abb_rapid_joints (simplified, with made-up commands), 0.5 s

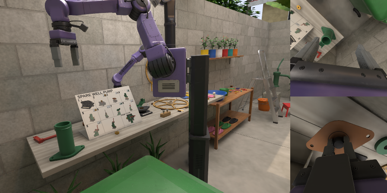R joints 119 35 26 92 -46 -55 43, 531 -295 907, 1 0 -100, 5 -100 1, 27. L joints 163 -16 -43 97 54 -98 -13, 425 405 1273, 0 0 -100, 0 100 0, 94. Torso joints 824. Base. Camera -51 998 1282, 25 -94 -23, -97 -24 -5
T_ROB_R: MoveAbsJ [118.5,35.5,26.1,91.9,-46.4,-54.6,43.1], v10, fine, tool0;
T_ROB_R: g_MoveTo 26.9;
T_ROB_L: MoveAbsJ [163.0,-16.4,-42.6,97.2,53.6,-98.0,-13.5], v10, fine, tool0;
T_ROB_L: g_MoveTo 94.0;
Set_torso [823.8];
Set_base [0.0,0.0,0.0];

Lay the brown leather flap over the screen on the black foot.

T_ROB_R: MoveAbsJ [137.8,64.6,22.3,113.1,-60.0,-73.3,-11.0], v300, fine, tool0;
T_ROB_R: g_MoveTo 11.1;
T_ROB_L: MoveAbsJ [162.9,-16.4,-42.6,97.3,53.5,-97.8,-13.7], v10, fine, tool0;
